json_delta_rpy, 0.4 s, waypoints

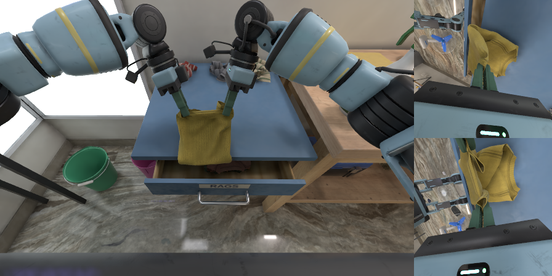R 554 -56 254, -31 23 -92, 95 0 -32, 5. L 553 62 254, -30 -34 -89, 95 0 -32, 4. Base. Head 0 52. Camera 207 0 569, 62 0 -79, 0 -100 0

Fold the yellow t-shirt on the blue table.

{"right": {"position": {"x": 25.8, "y": -0.1, "z": -38.1}, "rotation": {"roll": 0.0, "pitch": 4.3, "yaw": -0.4}, "grip": 0.00}, "left": {"position": {"x": 25.8, "y": -0.2, "z": -38.8}, "rotation": {"roll": -0.1, "pitch": 4.4, "yaw": 0.2}, "grip": 0.00}}
